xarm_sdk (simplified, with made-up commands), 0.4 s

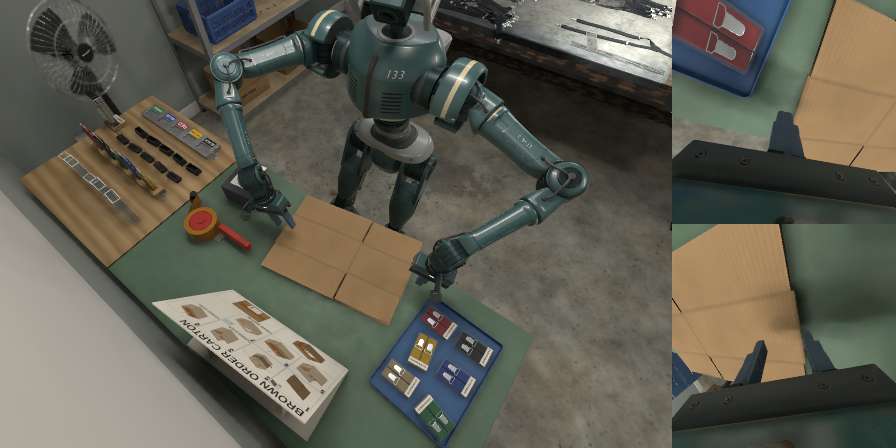R 480 -83 914, -8 34 -94, 19 -92 -35, 50. L 394 369 909, 3 -18 -98, 19 -97 18, 0. Base. Camera 819 416 1830, -40 -34 -85, -60 80 -3
right.set_servo_cartesian([480.0, -83.3, 913.9, -159.7, 0.4, 11.8])
right.set_gripper_position(386)
left.set_servo_cartesian([393.6, 368.7, 909.3, 169.7, 0.0, 11.2])
left.set_gripper_position(0)
base.move(0.0, 0.0, 0.0)

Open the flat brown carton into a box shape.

right.set_servo_cartesian([476.3, -84.2, 904.9, -159.7, 0.2, 11.3])
left.set_servo_cartesian([394.4, 363.9, 899.3, 169.7, -0.1, 10.7])
base.move(0.9, 0.4, -0.1)
